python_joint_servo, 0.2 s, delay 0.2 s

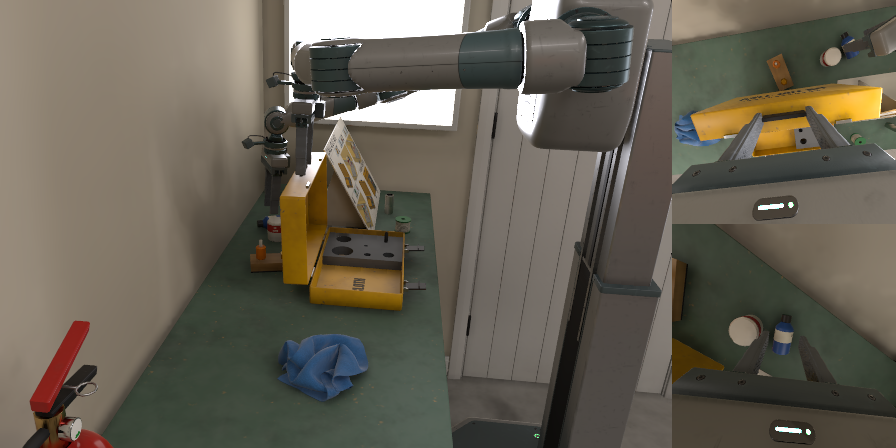R joints 63 30 -77 45 74 -68 -12, 756 -367 74, 6 3 -100, 45 -89 1, 56. L joints 84 0 -93 76 -96 85 -103, 618 -118 287, 3 0 -100, 1 -100 0, 80. Torso joints 903. Base. Camera 380 1325 738, 10 -92 -38, -99 -12 3
right.servo_j([1.094, 0.518, -1.351, 0.784, 1.299, -1.189, -0.202])
right.gripper.move(0.056)
left.servo_j([1.474, -0.008, -1.623, 1.327, -1.683, 1.490, -1.792])
left.gripper.move(0.080)
torso.move(0.903)
base.move(0.000, 0.000, 0.000)

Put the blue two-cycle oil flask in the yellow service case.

right.servo_j([1.046, 0.427, -1.328, 0.583, 1.305, -1.112, -0.316])
left.servo_j([1.475, -0.011, -1.621, 1.322, -1.678, 1.493, -1.795])
left.gripper.move(0.070)
